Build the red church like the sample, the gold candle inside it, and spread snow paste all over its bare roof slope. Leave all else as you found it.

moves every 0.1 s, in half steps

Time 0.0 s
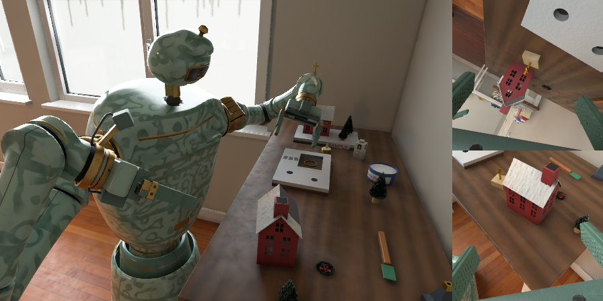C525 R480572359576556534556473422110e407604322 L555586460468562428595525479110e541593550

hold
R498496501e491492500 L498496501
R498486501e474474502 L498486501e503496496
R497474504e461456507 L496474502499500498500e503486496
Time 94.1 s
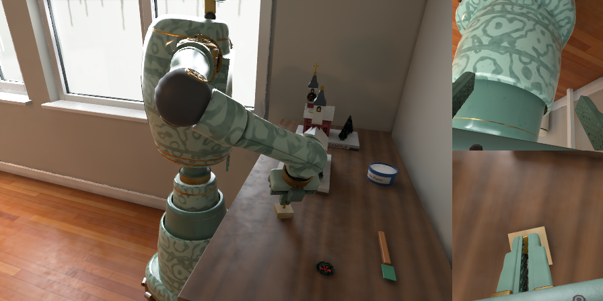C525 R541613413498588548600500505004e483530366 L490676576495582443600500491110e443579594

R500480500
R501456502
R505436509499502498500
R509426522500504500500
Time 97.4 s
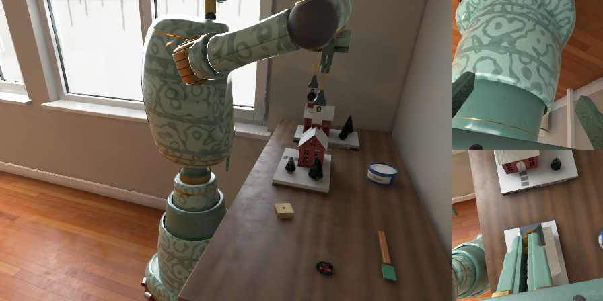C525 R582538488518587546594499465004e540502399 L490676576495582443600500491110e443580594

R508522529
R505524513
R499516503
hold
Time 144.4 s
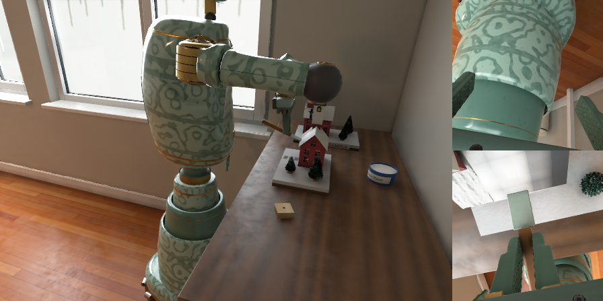C525 R556591487511599497465501406013e555533418 L490676576495582443600500491110e443580594

R486458491
R499436471503500501500
R519426450503500501500
R536426434504500500500
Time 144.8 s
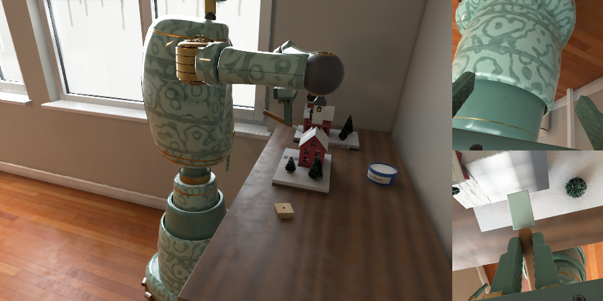C525 R555581483510599498465502406013e553526411 L490676576495582443600500491110e443580594

R550440431
R566470436501500502500
R581498442499498503500
R589526449499498503500
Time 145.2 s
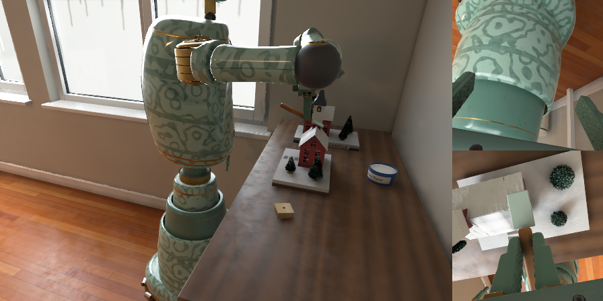C525 R569572468509600500465504406013e545521399 L490676576495582443600500491110e443580594

R591542457499498503500
R590550465497498504500
R592552473
R594556481497496499500
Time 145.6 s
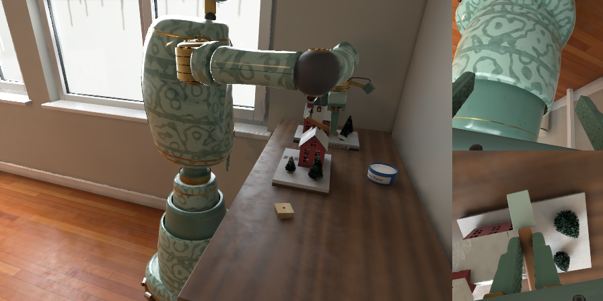C525 R588581460506600499466501406013e546525400 L490676576495582443600500491110e443580594

R596556489497492495500
R596558498496488493500
R593556506497488490500
R587556511497488490500
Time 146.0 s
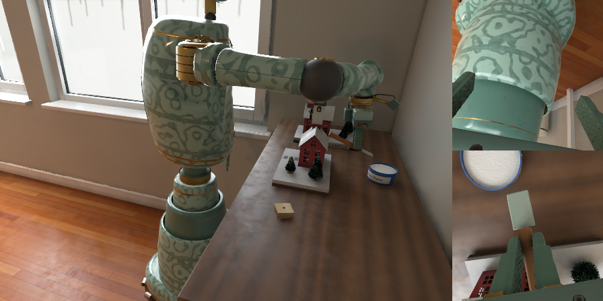C525 R607593458509600498473500404013e551530409 L490676576495582443600500491110e443580594

R577550514498488492500
R557538513497492495500
R535524511497496495500
R517510507
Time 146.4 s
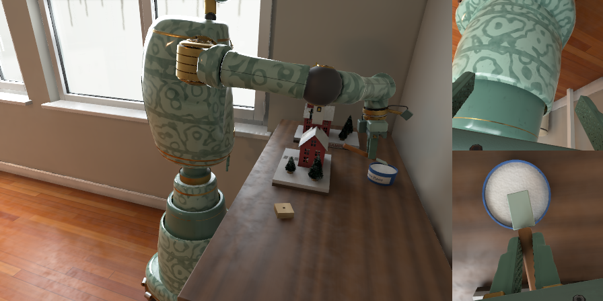C525 R620601459513599496479499402013e555535419 L490676576495582443600500491110e443580594

hold
hold
hold
hold
R500516500500498500500
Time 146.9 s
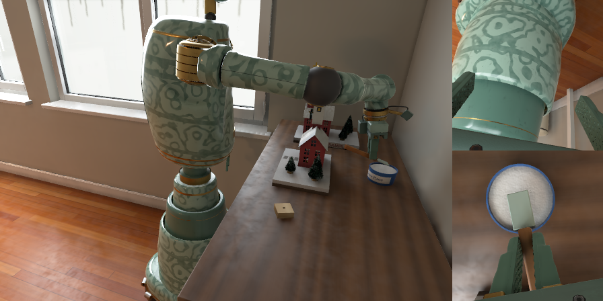C525 R620601460514599496479499402013e556535420 L490676576495582443600500491110e443580594

R502528499
R500528500
R500514500
R496508502
